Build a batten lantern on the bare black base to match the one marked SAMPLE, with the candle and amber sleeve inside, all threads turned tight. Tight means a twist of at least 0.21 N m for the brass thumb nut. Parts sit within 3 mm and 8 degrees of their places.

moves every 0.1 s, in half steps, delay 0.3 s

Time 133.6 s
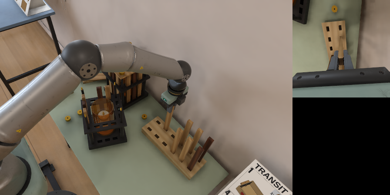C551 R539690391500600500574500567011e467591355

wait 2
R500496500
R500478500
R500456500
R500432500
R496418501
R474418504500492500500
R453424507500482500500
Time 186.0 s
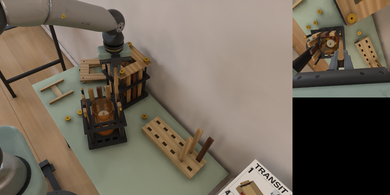C551 R480654405499600501596501526011e425556345

R500506500
R500508500
R500510500
R498512500
R500512500
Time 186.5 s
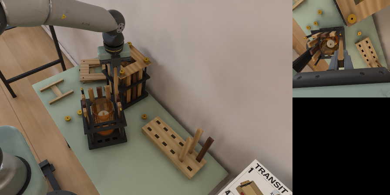C551 R480655406499600502596501526011e426556345

R500510498
hold
hold
hold
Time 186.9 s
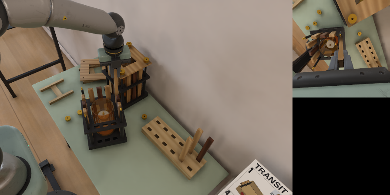C551 R480657406499600502596500526011e426556346

R500518500
R500536500
R500550500
R500558500
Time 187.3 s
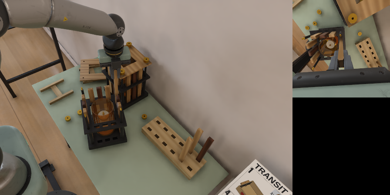C551 R480659405499600502596501526011e427557346

R500562498
R500562498
R500562500
R500560500
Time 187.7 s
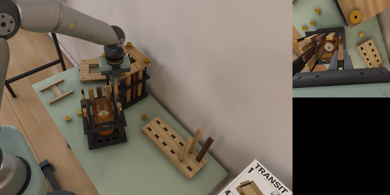C551 R480672405499600502596501527011e430560351

R500550500
R500536498
R500518498
hold
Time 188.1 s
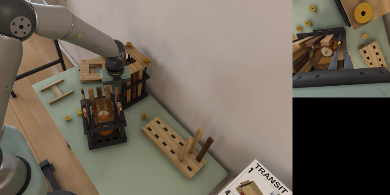C551 R480685405499600502596501526011e434565356

R500500500
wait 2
R500504500
R500508500
R500512500
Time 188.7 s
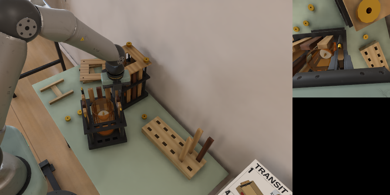C551 R480687405499600502596501526011e435566357

R500512500
R500510498
R500510498
hold
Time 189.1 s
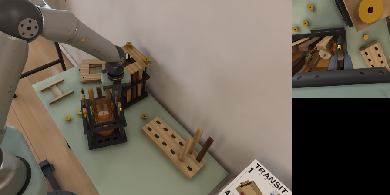C551 R480689405499600502596501526011e436567358

hold
hold
R500502498498500500511
hold
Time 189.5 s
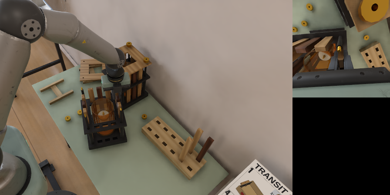C551 R480691405499600502596500526011e436567358

R500500500
hold
hold
hold
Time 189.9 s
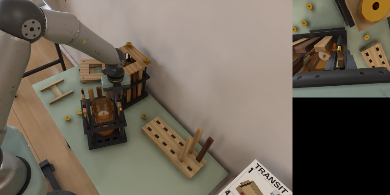C551 R480691405499600502596501526022e436567358

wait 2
R500490500
R500470500
R500446500
R500426500
R507426495500498500508
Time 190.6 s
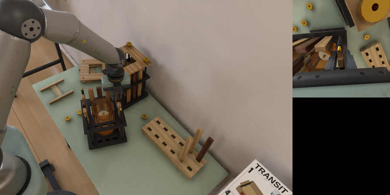C551 R480689405499600502596501526022e435566357

R524440484500496500500
R548462469500492500500
R570486451500488500500
R580500442498486500500
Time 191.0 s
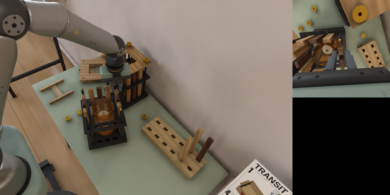C551 R481674404499600502596500528030e431561351

R584508439498484498500
R586508439500484498500e551516478
R586508439500486500500
R588510437500486500500
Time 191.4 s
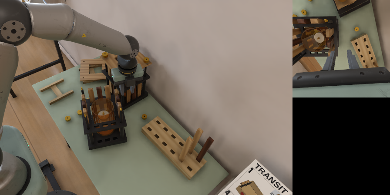C551 R497671393499600501593501536030e439562347

R586510441500484498500
R586508439500484498500
R584508439498484500500
R586508439498486500500
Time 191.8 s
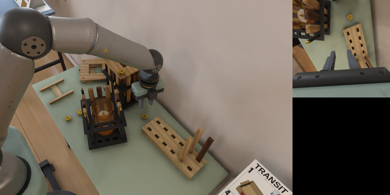C551 R516673379499600501588500547030e450567342

R586508439500486498500
R584508439500484498500
R582508441500486500500
R573508449500488500500
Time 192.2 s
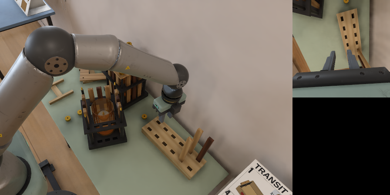C551 R535675366499600500582501557030e462574337

R553506462500490498500
R531504477
hold
hold
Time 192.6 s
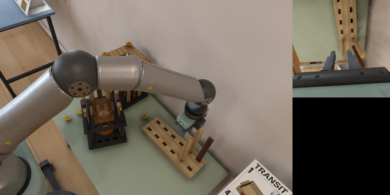C551 R553676353499600500575501566030e472583332

hold
hold
R500516500
R500532500
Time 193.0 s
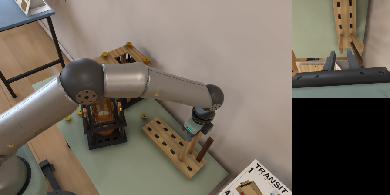C551 R554677352500600500575500567030e473584332

R500546500
R500552500500502500500
R500544500
R500530500
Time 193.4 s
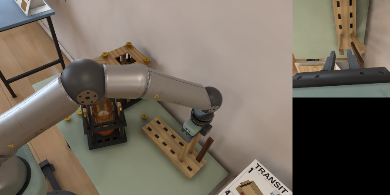C551 R554681352500600500575500567030e474587332

R500514500
R500504500
hold
R500500500500500500470
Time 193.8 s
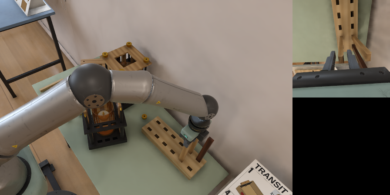C551 R554690352500600500575500566030e476590333

hold
hold
hold
hold
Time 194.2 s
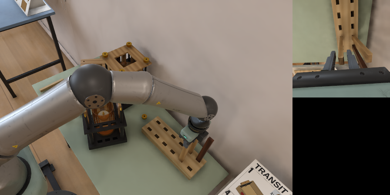C551 R554690352500600500575500566011e476590333

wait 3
R500488500
R500466500
R500440500
R498422500
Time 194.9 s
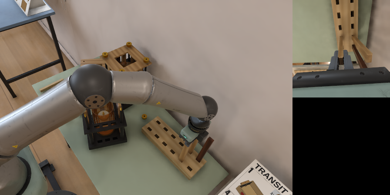C551 R554689352500600500575500566011e476589333

R485416506500494500500e472458488
R462418514500484500500
R442422519498474500500
R429430525498470502500
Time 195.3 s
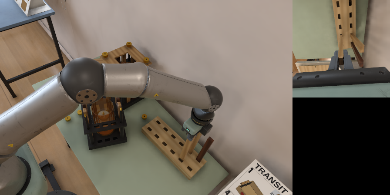C551 R553674352500600500574500567011e471582331

R421434528500468502500
R419436528500466502500
R419436526500466502500
R419436528500466502500
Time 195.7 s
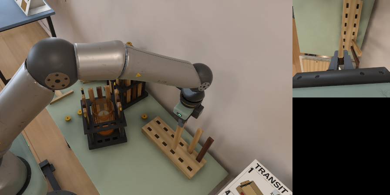C551 R538657357500600500558500582011e457568330

R419436528500466500500
R419436528500466500500
R421436528500466502500
R421436528500466502500
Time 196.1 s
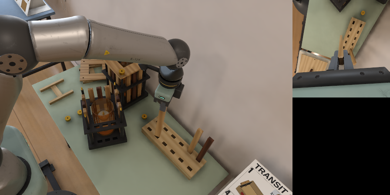C551 R520643363501600500534500594011e442557327

R419438528498466502500
R417440528498466500500
R418446530500464500500
R415456529500464502500
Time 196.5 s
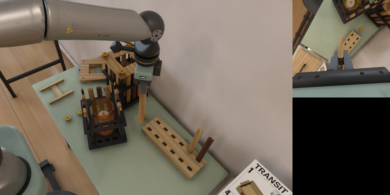C551 R502629369500600500508500600011e427550323

R423476527500468502500
R438502521500474500500
R460534514500482502500
R483568507500492502500
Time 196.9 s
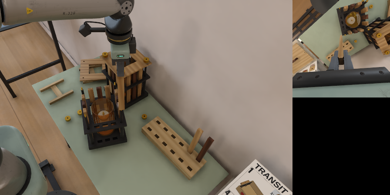C551 R484620376500600500481501598011e415547320

R496592503
R500598500
R500586500
R500564500
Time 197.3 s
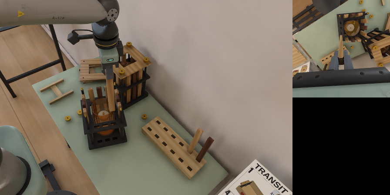C551 R479633378499600499473500596011e415547321

R500538498
R500514498
hold
hold
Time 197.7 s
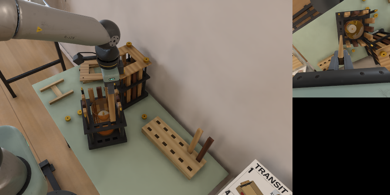C551 R478648378500600500473500596011e419548323

R502512502
R505524503
R503528504
R500528500
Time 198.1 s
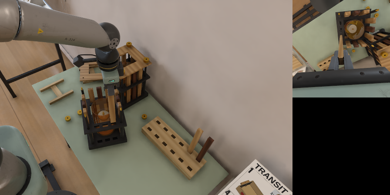C551 R479649378500600500473500596011e420548324

R500542500
R500558500
R500572500
R500580500
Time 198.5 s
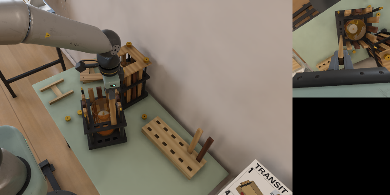C551 R479657378500600499473500596011e424550326

R500584500e548524523
R500580500
R500566500
R500550500
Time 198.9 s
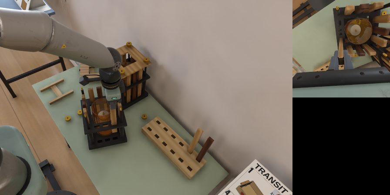C551 R479675378499600499473501596011e433554331

R500536500
R500524500500500500511
R500512500
hold
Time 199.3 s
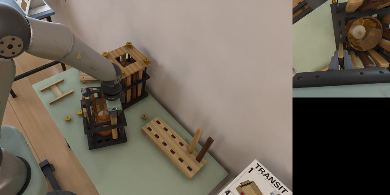C551 R479687378499600499473500596011e440558336

hold
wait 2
R500482500
R500460500
R500434500
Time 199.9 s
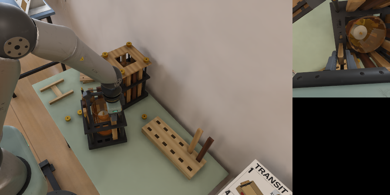C551 R479688378499600499473500596022e441559337

R502420500500500500508
R512428496500504500500
R527446492500510500500
R557470486500518500500
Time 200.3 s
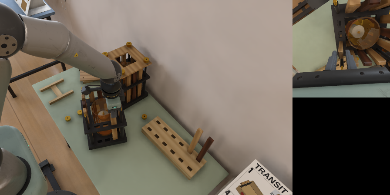C551 R479677378500600500473500596022e433554331

R584488478500526500500
R597504474500532500500
R599510473500534500500
R597512474500534500500
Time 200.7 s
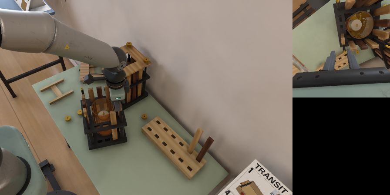C551 R488667376500600500484500599030e435554329

R599512473500532498500
R599512473500532498500
R599512473500534500500
R599512473500534500500
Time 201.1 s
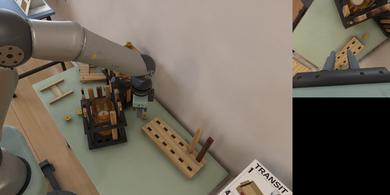C551 R510669370499600500510500600030e447561331

R599512473500532498500
R597512474500532498500
R599512473500534498500
R601512473500534498500e564570495
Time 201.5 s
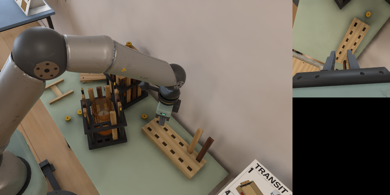C551 R532672363499600500535501594030e461572333

R597512476500532498500e564578493
R597512474502532500500e563592499
R592512476502530500500e560604497
R572510481500524498500e547592493
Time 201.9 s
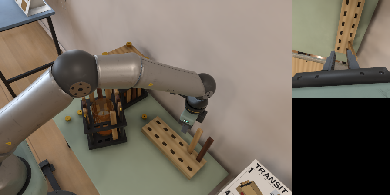C551 R555674357500600499558501582030e475588333

R549506487500516498500
R525502494
R510502499500502498500
hold
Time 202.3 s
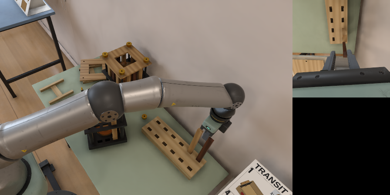C551 R572676353499600500573501568030e486608332

hold
R500514500500504500500
R500530500500510500500
R500546500
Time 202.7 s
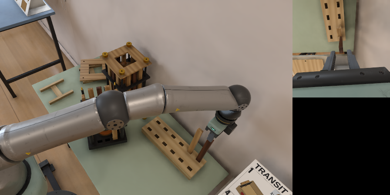C551 R574677352500600500575500567030e486610332

R502552500500504500500
R500546500
R500532500
R500514500
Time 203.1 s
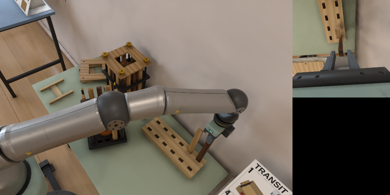C551 R574684352500600500578500563030e487613332

hold
hold
R500500500500500500470
hold
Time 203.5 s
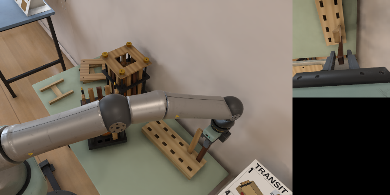C551 R574690352500600500578500562030e488615332

hold
hold
hold
hold
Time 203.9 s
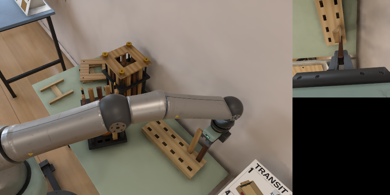C551 R574690352500600500578500563011e488615332

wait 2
R500496500
R500478500
R500454500
R500432500
R496418499500498500500
R475420492500492500500
R451428483500484500500
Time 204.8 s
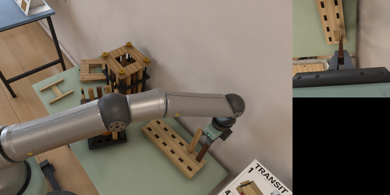C551 R574683352500600500578500563011e487611332

R429440482500478500500
R416450482500474500500
R409454489500472502500
R406456496500472502500
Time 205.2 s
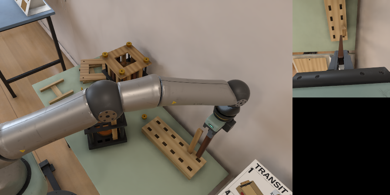C551 R567666350501600500572500569011e477590330

R406456506500472502500
R407456512498472502500
R408456518498472502500
R411456525500470502500
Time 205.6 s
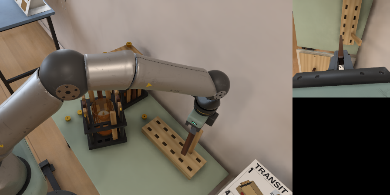C551 R547656348501600500556499583011e460569326

R412456531500470502500
R412456535500472502500
R414456537500472500500
R415456539500472500500
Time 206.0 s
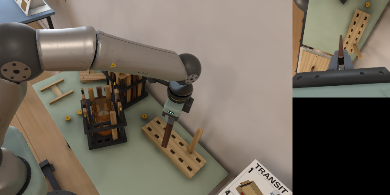C551 R526646352501600500536500593011e443557324

R415456539498472502500
R415456541498472502500
R415458541500472502500
R415458539500472500500
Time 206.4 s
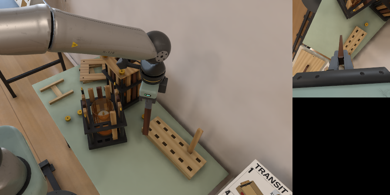C551 R507637361501600500515500599011e427550322

R412460537500472500500
R412466535500472502500
R419480528500474502500
R432500520500478500500
